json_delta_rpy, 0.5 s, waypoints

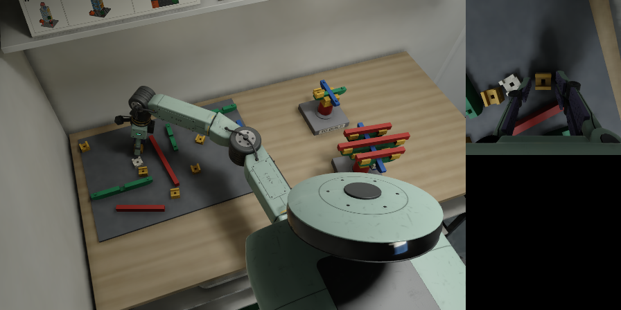R 866 332 42, 8 21 -98, 94 -35 0, 45. Base. Camera -95 323 1250, 54 -20 -81, -33 -94 1

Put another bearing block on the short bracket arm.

{"arm": {"position": {"x": 0.2, "y": 0.1, "z": -8.9}, "rotation": {"roll": 0.1, "pitch": 0.0, "yaw": 0.0}, "grip": 0.04}}
